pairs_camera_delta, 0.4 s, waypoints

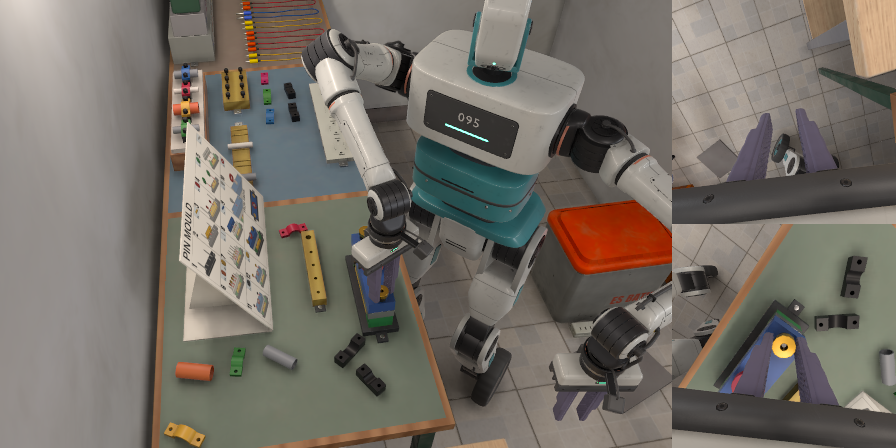R 93 137 1227, 0 69 73, -79 45 -42, 28. L 424 340 1085, 0 69 73, -100 0 1, 31. Base. Camera 1110, 0 -69 -73

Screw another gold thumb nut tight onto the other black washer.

R: position x=+0 y=+0 z=+0 rotation rx=+0.0 ry=-0.3 rz=-0.3 grip=+15 | L: position x=+0 y=+0 z=+0 | base forward=+0 left=+0 turn_left=+0.0
